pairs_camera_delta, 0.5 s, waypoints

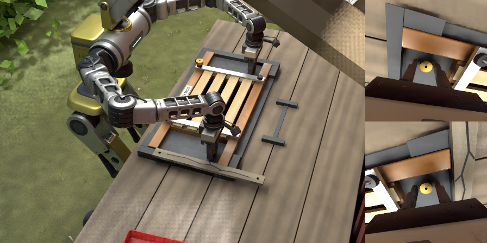R 102 100 1780, 2 75 66, -36 62 -69, 43. L 282 -213 2132, 1 75 66, -36 62 -70, 43. Base. Camera 2130, -1 -75 -66

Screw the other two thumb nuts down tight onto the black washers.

R: position x=+0 y=-4 z=-3 grip=-43 | L: position x=+0 y=-5 z=-5 rotation rx=-0.2 ry=-0.3 rz=+0.4 grip=-42 | base forward=+0 left=+0 turn_left=+0.0
